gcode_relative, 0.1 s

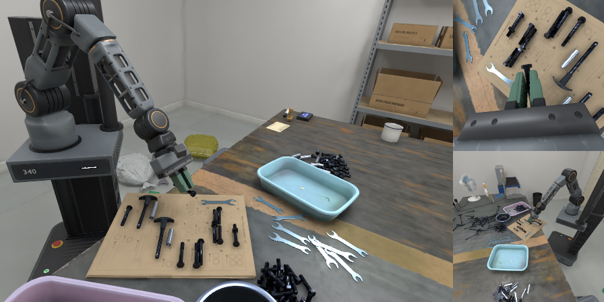R 407 415 117, 43 42 -80, 57 -81 -12, 9. Camera 998 359 540, -85 24 -46, 24 97 6

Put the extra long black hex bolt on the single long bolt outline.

G91 G1 X9.5 Y-11.0 Z-2.0 A-0.6 B0.0 C-4.1 S0.0
